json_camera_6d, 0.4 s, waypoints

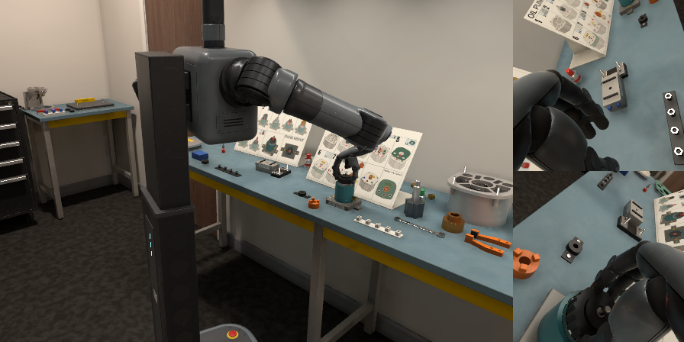R 327 25 1482, -1 94 33, -67 -25 70, 48, tips 17 14 124, 26 79 125, 6 78 125, -14 43 56. L -168 -234 1860, -1 94 33, -95 -12 30, 32, tips 16 -23 124, 26 -70 125, 6 -71 125, -13 -40 66. Base. Camera 1443, 1 -94 -34
{"right": {"position": [0.327, 0.025, 1.482], "rotation": [-0.740, 0.214, -0.637, -0.672, -0.248, 0.698], "gripper": 0.048, "thumb": [0.017, 0.014, 0.124], "index": [0.026, 0.079, 0.125], "middle": [0.006, 0.078, 0.125], "ring": [-0.014, 0.043, 0.056]}, "left": {"position": [-0.168, -0.234, 1.860], "rotation": [-0.324, 0.312, -0.893, -0.946, -0.122, 0.301], "gripper": 0.032, "thumb": [0.016, -0.023, 0.124], "index": [0.026, -0.070, 0.125], "middle": [0.006, -0.071, 0.125], "ring": [-0.013, -0.040, 0.066]}, "base": [0.000, 0.000, 0.000]}

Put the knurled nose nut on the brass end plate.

{"right": {"position": [0.325, 0.024, 1.482], "rotation": [-0.999, -0.024, 0.033, 0.039, -0.337, 0.941], "gripper": 0.033, "thumb": [0.020, 0.037, 0.120], "index": [0.025, 0.067, 0.124], "middle": [0.005, 0.066, 0.122], "ring": [-0.013, 0.043, 0.056]}, "left": {"position": [-0.169, -0.234, 1.860], "rotation": [-0.324, 0.313, -0.893, -0.946, -0.121, 0.301], "gripper": 0.032, "thumb": [0.016, -0.023, 0.124], "index": [0.026, -0.071, 0.124], "middle": [0.006, -0.070, 0.124], "ring": [-0.013, -0.040, 0.066]}, "base": [0.000, 0.000, -0.001]}
